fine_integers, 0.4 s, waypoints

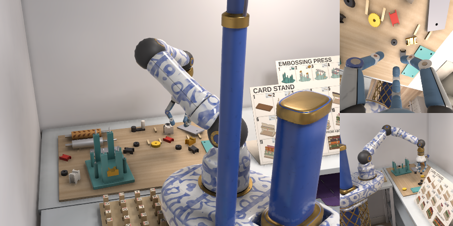R 474 -260 135, -1 2 -100, -66 -75 -1, 36, tips 0 -40 147, 17 9 146, -17 9 146. Base. Camera -634 921 935, 64 -64 -43, -71 -70 -1
47408,-25964,13540,-29266,11078,225,3581,0,-3977,14684,1654,950,14637,-1653,911,14650,0,0,0

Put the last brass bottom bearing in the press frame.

47311,-29672,10662,-25390,18429,117,3477,0,-3974,14712,1651,903,14647,-1639,913,14653,36,15,0
